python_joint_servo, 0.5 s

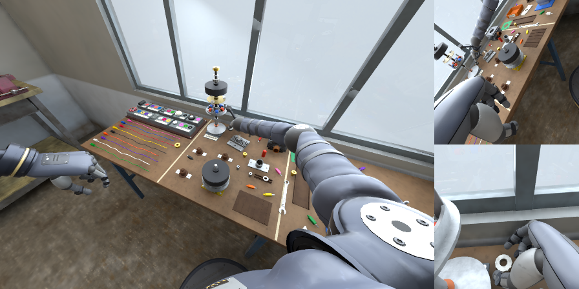R joints 69 38 -93 49 31 -38 132, 769 -421 809, 59 23 -78, 36 -93 0, 26, tips 15 18 124, 15 75 125, 6 43 75, -10 40 66, -21 39 59. L joints 106 65 -101 114 120 -61 -40, 441 191 1023, 0 0 -100, -13 99 0, 14, tips 15 -26 125, 15 -68 126, 6 -44 74, -10 -40 66, -22 -39 59. Torso joints 674. Base. Head -24 45. Camera 125 -33 1388, 65 -29 -71, -41 -91 0
right.servo_j([1.201, 0.662, -1.625, 0.856, 0.544, -0.663, 2.302])
right.gripper.move(0.026)
right.move_thumb(0.015, 0.018, 0.124)
right.move_index(0.015, 0.075, 0.125)
right.move_middle(0.006, 0.043, 0.075)
right.move_ring(-0.010, 0.040, 0.066)
right.move_little(-0.021, 0.039, 0.059)
left.servo_j([1.844, 1.132, -1.757, 1.994, 2.095, -1.060, -0.697])
left.gripper.move(0.014)
left.move_thumb(0.015, -0.026, 0.125)
left.move_index(0.015, -0.068, 0.126)
left.move_middle(0.006, -0.044, 0.074)
left.move_ring(-0.010, -0.040, 0.066)
left.move_little(-0.022, -0.039, 0.059)
torso.move(0.674)
base.move(0.000, 0.000, 0.000)
head.move(-0.420, 0.785)

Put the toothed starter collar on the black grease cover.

right.servo_j([1.172, 0.629, -1.620, 0.795, 0.526, -0.632, 2.307])
left.servo_j([1.844, 1.131, -1.757, 1.993, 2.095, -1.060, -0.697])
left.move_index(0.015, -0.067, 0.125)
left.move_middle(0.007, -0.043, 0.074)
left.move_ring(-0.010, -0.040, 0.065)
left.move_little(-0.021, -0.039, 0.059)
base.move(0.000, 0.000, 0.001)
